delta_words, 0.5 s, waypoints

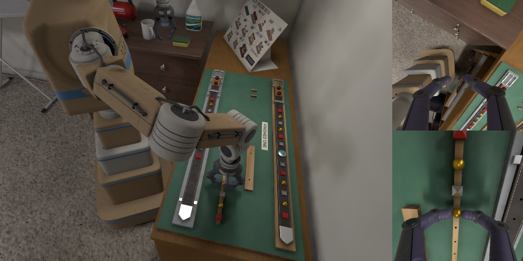R 129 733 377, 1 100 0, -98 1 20, 14, tips 0 -17 130, 0 13 130. L -126 544 1060, 0 100 0, 95 0 31, 25, tips 0 21 146, 0 -20 147. Base. Camera 757, 3 76 65, 100 -4 0

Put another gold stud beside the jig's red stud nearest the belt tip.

R left 50 up 30 away 30 tipaway 0 close 14t500502499i500496498 L away 1 tipaway 0 close 1t500500500i500500500 B500500500
